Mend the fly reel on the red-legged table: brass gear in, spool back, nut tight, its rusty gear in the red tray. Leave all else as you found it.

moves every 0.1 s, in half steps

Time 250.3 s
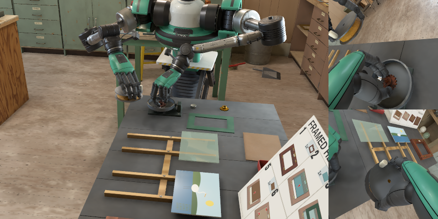C527 R470629540498600503556504417092t509519627i521626611m503626614r487623611l471618591e422607630 L502649561498600498581502559026t515473624i523433625m506433625r490460566l479460559e605577572

hold
L500498500
Le500492500
hold
Lt500494500i500504500m500505500
hold
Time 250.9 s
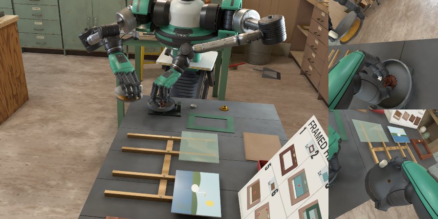C527 R470629540498600503556504417092t509519627i521626611m503626614r487623611l471618591e422607630 L502649561498600498581502559023t515472624i523434625m506434625r490460566l479460559e605577572

Lt500495500i500504500m500505500
Lt501500500i500504500m500505500
Lt500501500i500504500
Lt500497499i500499500m500501499
Lt501492498i500501499m500501499r500500498l500500499
Lt501491498m500501499r500500497l500500497
